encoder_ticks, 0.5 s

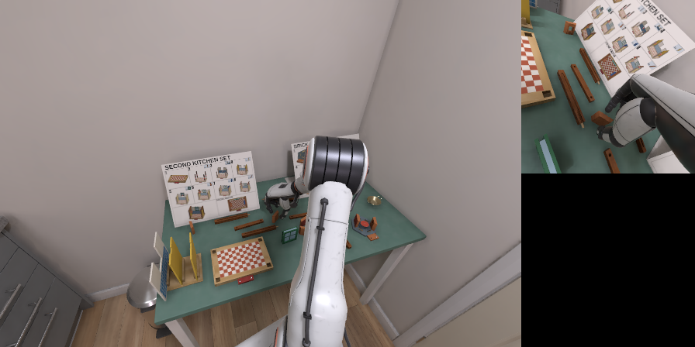R joints 39 32 105 -111 -48 83, 578 -255 51, 0 0 -100, 89 46 0, 21, tips 22 38 177, 22 97 178, 9 62 105, -14 57 94, -30 55 84. Torso joints 517. Base. Camera 19 115 797, 71 -36 -61, -45 -89 0
2496,2411,3245,786,1496,2990,21,22,38,177,22,97,178,9,62,105,-14,57,94,-30,55,84,517,0,0,2048

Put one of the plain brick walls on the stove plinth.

2496,2411,3245,786,1496,2990,9,21,45,177,22,88,178,9,62,106,-14,57,94,-30,56,84,517,0,0,2048
